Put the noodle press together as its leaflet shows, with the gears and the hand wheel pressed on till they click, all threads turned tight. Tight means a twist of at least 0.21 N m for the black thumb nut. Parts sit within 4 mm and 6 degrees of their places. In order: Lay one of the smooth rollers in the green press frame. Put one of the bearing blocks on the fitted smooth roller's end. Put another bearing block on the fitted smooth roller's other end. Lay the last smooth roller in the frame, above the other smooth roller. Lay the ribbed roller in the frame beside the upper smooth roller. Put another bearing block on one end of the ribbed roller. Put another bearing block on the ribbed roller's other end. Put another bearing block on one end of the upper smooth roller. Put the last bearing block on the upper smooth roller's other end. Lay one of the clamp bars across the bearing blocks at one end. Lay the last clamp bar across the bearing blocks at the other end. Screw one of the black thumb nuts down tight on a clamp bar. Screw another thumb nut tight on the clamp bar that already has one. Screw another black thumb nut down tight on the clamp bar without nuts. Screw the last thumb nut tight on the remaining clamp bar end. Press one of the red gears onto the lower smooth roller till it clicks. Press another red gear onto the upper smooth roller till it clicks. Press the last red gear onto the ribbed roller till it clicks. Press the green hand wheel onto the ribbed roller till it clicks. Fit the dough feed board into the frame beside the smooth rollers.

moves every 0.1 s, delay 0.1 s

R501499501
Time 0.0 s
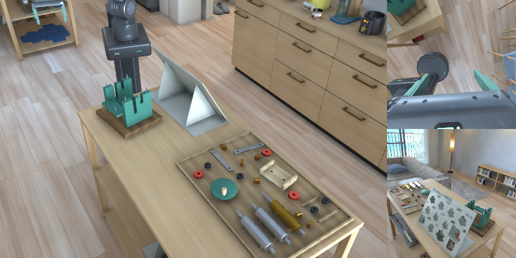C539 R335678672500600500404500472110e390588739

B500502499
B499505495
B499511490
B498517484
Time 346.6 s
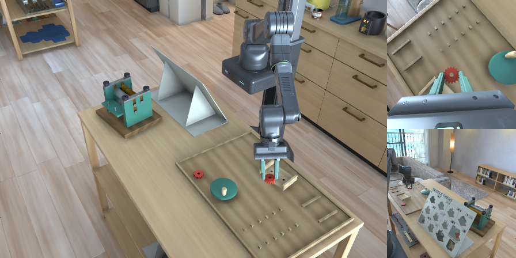C539 R568746487506593464400508503034e579643586

R438494515508513490500
R438494514507514490500
R439494514507514489500
R440493513506514489500
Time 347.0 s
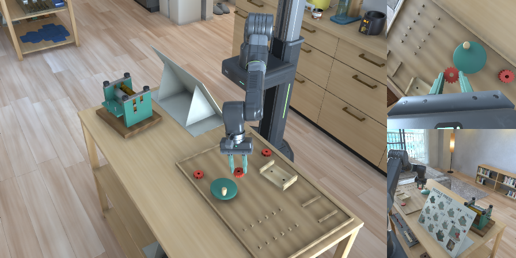C539 R540744493514595473405521523034e561645586

R442494512505514489500
R452494510504512490500
R464495508503509492500
R475496506502507495500
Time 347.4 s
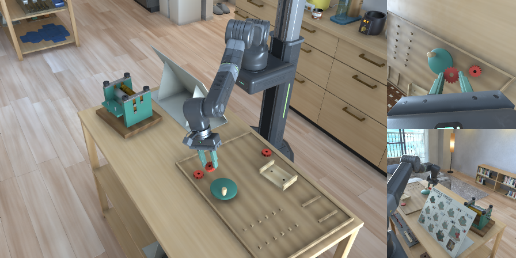C539 R516742497525594477416533544034e544653587

R482497505501505496500
R490498503
hold
R501499501500500500500
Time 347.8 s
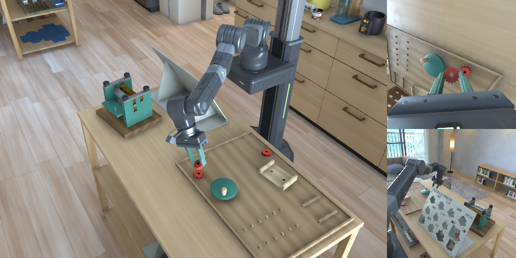C539 R507741499529593477422537551034e538658588

R501499502
hold
hold
B500497500
B500488500
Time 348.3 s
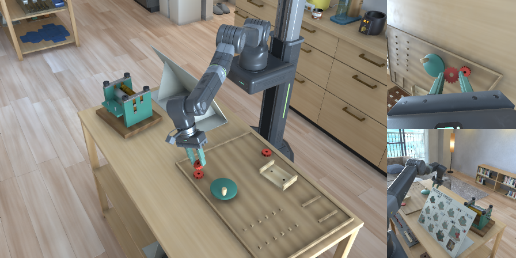C539 R507741499529593477422537551034e538658588

B500475500
B499463499
B499452499
B499445499
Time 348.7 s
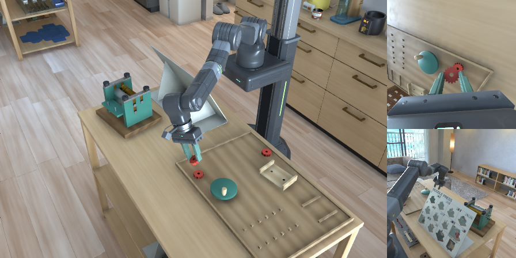C539 R502741507529593478422537551034e533657596

B499440499
B499438499
B499438500
B499442499
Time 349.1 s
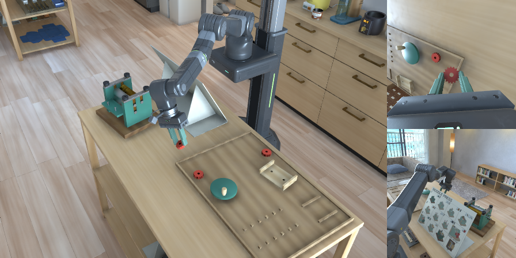C539 R488741529529593477422537551034e519658618

B500449499
B500458499
B500469500
B499481500
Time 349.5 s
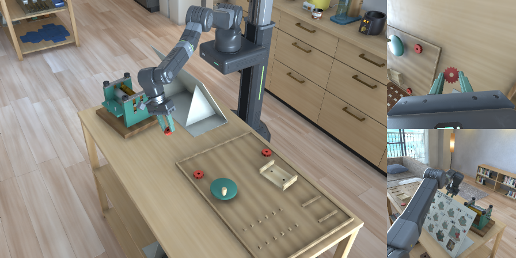C539 R476741549529593477423537551034e507658637

hold
hold
hold
hold
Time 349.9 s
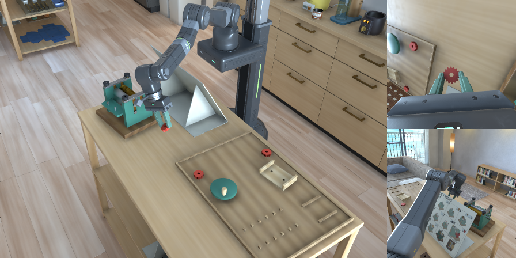C539 R474741553529593477423537551034e505658642

hold
R497488505500502500500
R493478510501504500500
R483470520502510499500
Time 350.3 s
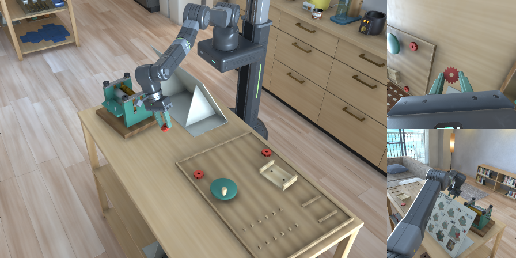C539 R473740553529593477423537552034e505657642

R474469530503515498500
R468470536504518497500
R465473540505520497500
R462475542505522496500
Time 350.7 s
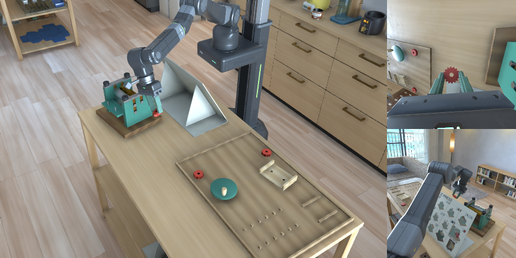C539 R465728563527593475434536565034e501643650

R461476543504522496500
R461479544503522495500
R460481544502522494500
R459484544500521493500
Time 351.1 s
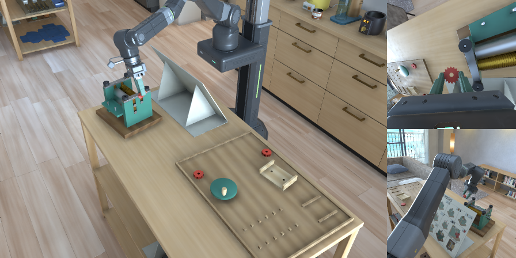C539 R446717583524593472465535587034e494632662

R460487544499520493500
R459490544498520492500
R459494544496519490500
R459501543493517489500
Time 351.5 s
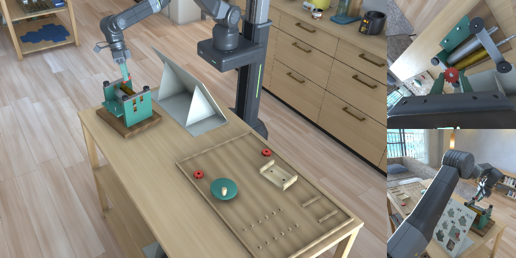C539 R428712601524590464498538593034e485627675

R459507541491515488500
R461516538488513487500
R463524535485510487500
R466531531482507489500
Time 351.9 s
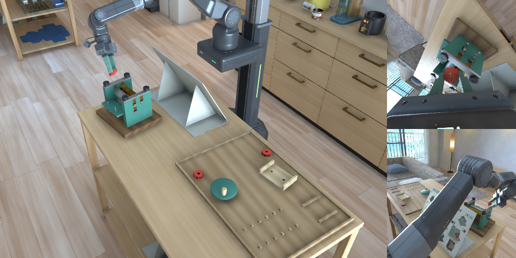C539 R410715619530579446527547584034e471631687

R470535527481505489500
R474537523480505489500
R480539518479504490500
R493538505480502492500
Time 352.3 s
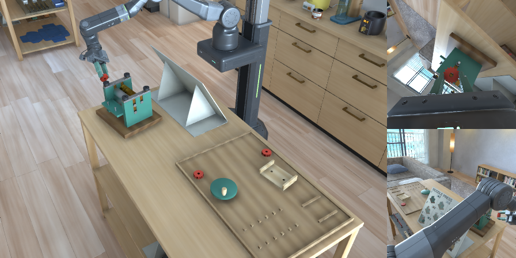C539 R396730631536555425544562566034e453650698

R506535492483501493500
R515522484489501495500
R517509482
R515500485499500500500
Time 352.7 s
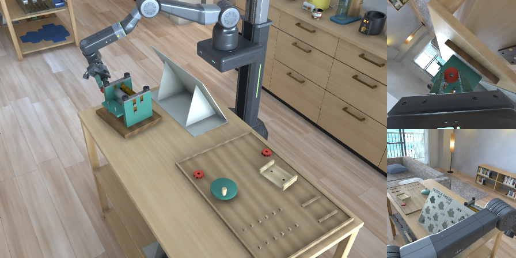C539 R396745629539531413552570548034e446668701

R510499490
R505499496
hold
R501499500
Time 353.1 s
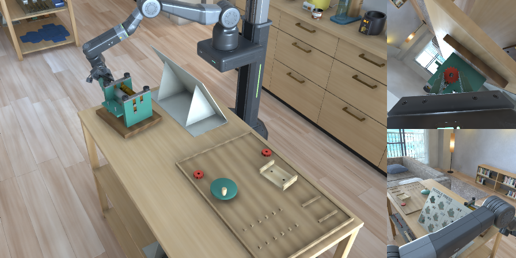C539 R400745625539530413552571547034e447667698

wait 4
R502499499
hold
hold
hold
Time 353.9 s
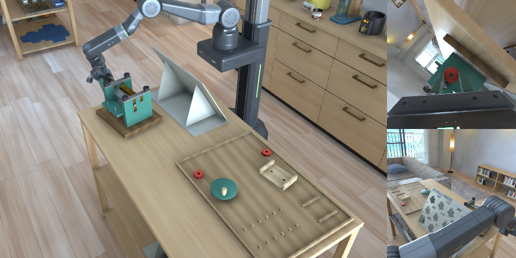C539 R400745624539530413552571547034e448667698

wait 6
R503499499
R505499498
R506499498
R506499498
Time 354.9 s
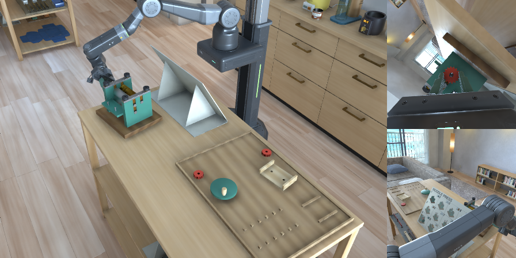C539 R401745624539530413552571547034e448666697

R506498498
R506498498
R506498498
R506499497
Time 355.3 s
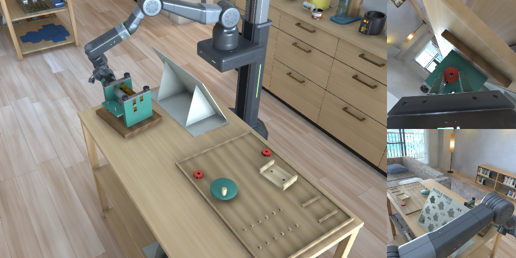C539 R404744623538530413552571547034e449664697

R505499496
R505499495
R505499495
R506499495
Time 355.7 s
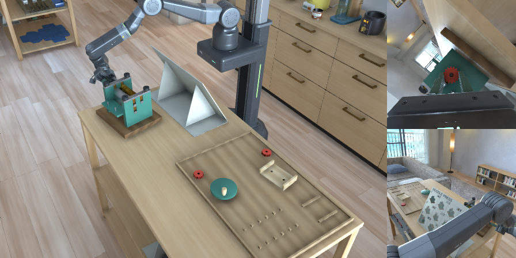C539 R405744621538530413552571547034e449663696

R505499496
R505499496
R505499496
R505499496
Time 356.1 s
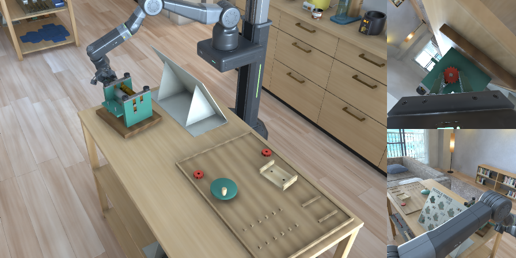C539 R407744619538530413552571547034e450662694

R506499495
R506499495
hold
hold
R504499498
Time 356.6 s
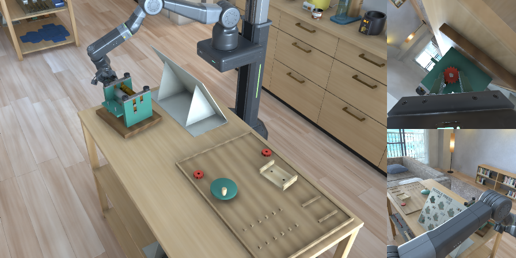C539 R407744619538530412553571547034e450662694

R502499500
R500499502
R499499503
hold
hold
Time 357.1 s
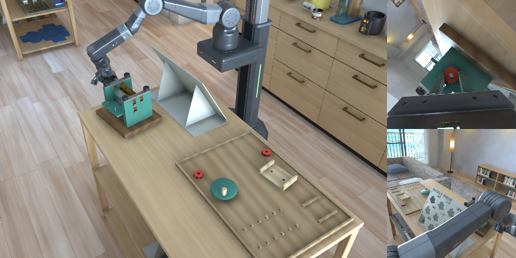C539 R407744619538530413553571547034e450662694

hold
R501499500500500500510
R501499499500500500508
hold
R501499500
hold
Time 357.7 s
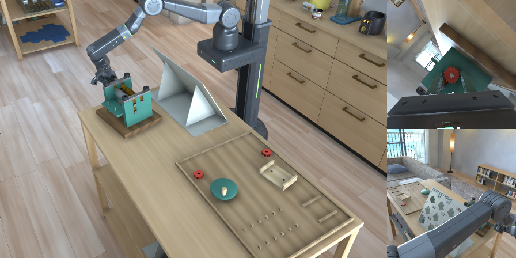C539 R407744619538530413553571547043e450662694

hold
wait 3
R496496511
R492492522
R488485531502500501500
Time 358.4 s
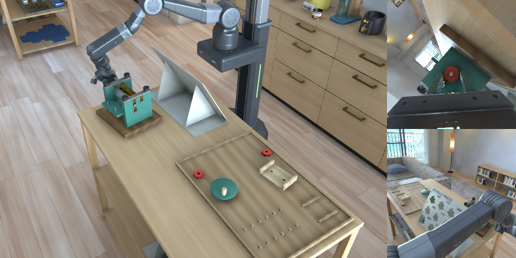C539 R406743622538530413553571547042e450662695

R487478533504500502500
R490468527509500504500
R497462516514499506500
R512458502516498508500
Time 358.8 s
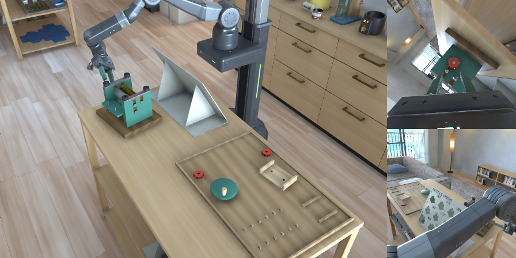C539 R401733634537540416550568554042e450653702

R526459491516497509500
R537461484514495508500
R543464482512495507514
R546466481511494507500
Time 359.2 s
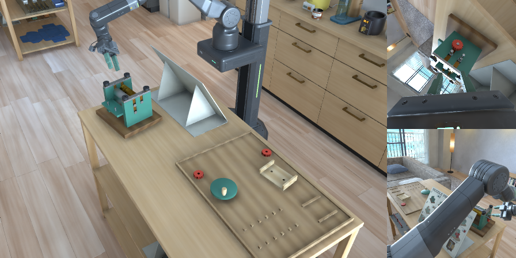C539 R413716630535561429539560570042e465631699

R548466480510494508500
R550468479509494508500
R552469479509493507500
R553472478508493507500
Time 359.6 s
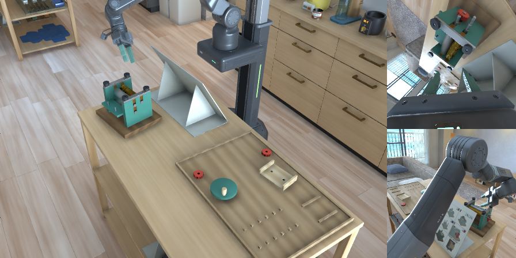C539 R434702621532574442526553581056e485613694

R553475477508493508500
R554477477508493509500
R555480476508493509500
R556485476507493509500
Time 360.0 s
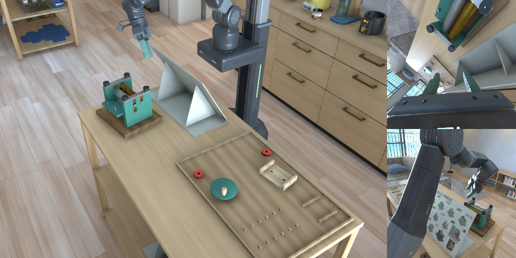C539 R457691611528585455511544589056e504603692

R556488475507493509500
R556492475506492510500
R556496475506492510500
R556500475506492510500
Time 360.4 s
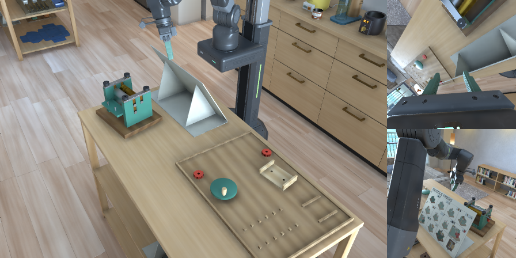C539 R481687600519592466494535593056e520598690

R556504474505492510500
R556509474504492510500
R555513474503492510500
R554516474503492510500
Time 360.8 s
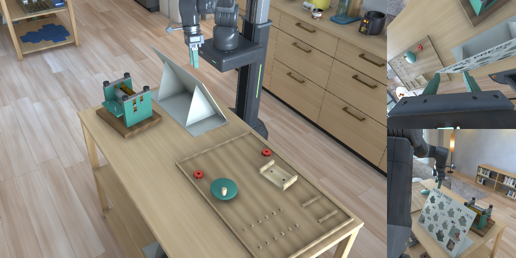C539 R506690588507597475478526594056e533599684

R553520474503492510500
R551524474502492510500
R550527475501492509500
R549529476501492509500
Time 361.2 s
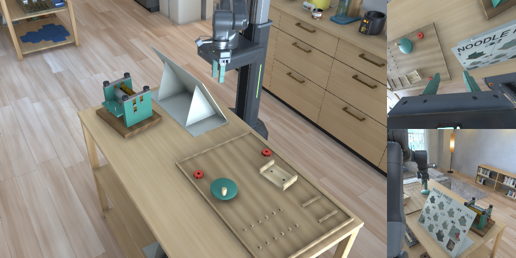C539 R529700576495598480463517592056e545605673

R547531476500492509500
R546534476500493508500
R545536476500493508500
R543537476499492508500
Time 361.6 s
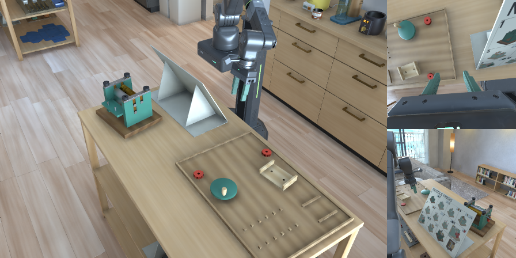C539 R550714565484597480452510587056e558615662

R542538477498492507500
R540539478498493507500
R539539479499493507500
R538538479499493507500
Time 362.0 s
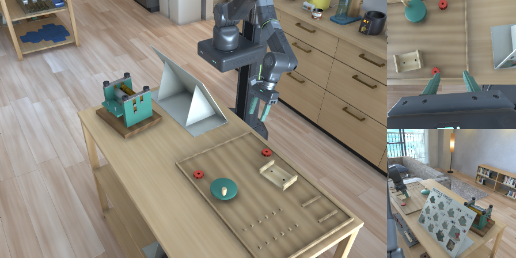C539 R568732555475594477441505581056e571631651

R534536480498494506500
R527530484498495505500
R519522488498496503500
R510515492499498502500
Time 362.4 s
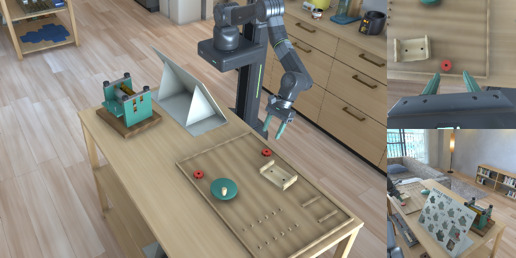C539 R582746547469591473434500575056e582650644

R503510496499499501500
R500505499
hold
hold
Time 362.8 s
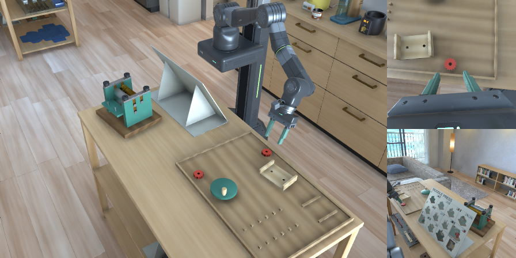C539 R584750545468591472433500575056e584656642

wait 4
R498499501
hold
hold
hold
R495508496
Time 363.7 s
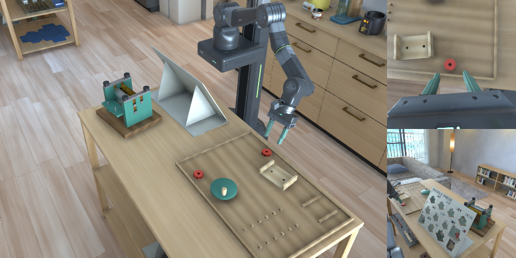C539 R583750545469591471433500574056e584656642

R490517490
R488522488501501500500
R489521490
R492517494
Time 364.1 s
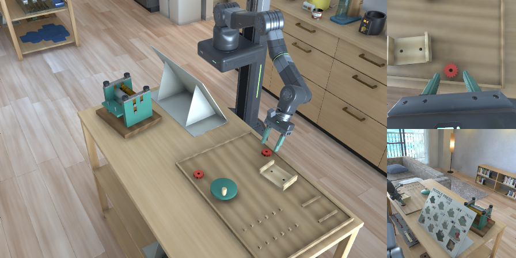C539 R579758541468591473434499575056e583663639

R495511497
R498505499
hold
hold
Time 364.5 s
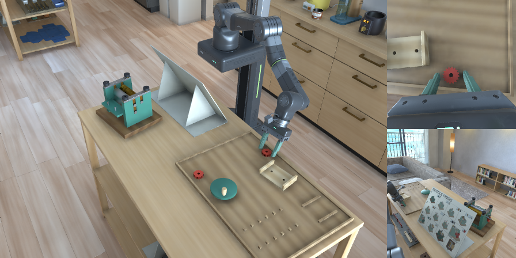C539 R578762539468591473434499575056e582669637

R500499501500500500465
hold
hold
hold
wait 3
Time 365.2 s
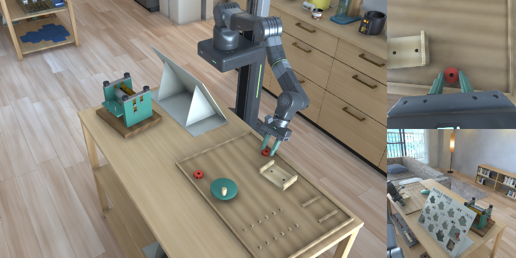C539 R578762539468591473434499575035e582669637

hold
R499487502
R497473503
R493460507500502498500
R487454511500504497500
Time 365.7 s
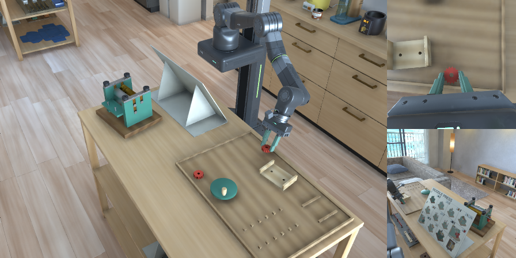C539 R577755540468591473434500575035e581665638

R481450516501506496500
R476452521502507494500
R471455525502508493500
R466458528501509493500
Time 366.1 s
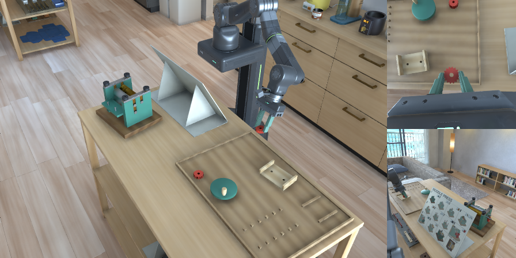C539 R570737546472593476440503580035e575645644

R463460531501511492500
R461461533501511491500
R460463533501511491500
R459464532501511491500
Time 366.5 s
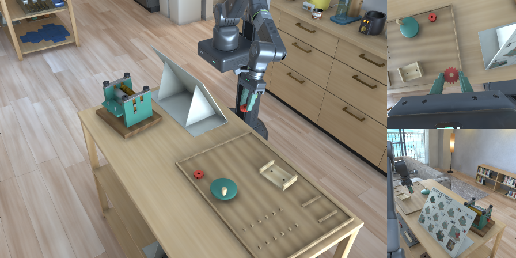C539 R552717560482596481455510589035e563624654

R457467532500511491500
R455469533499511491500
R453470533499511491500
R452472532498510491500
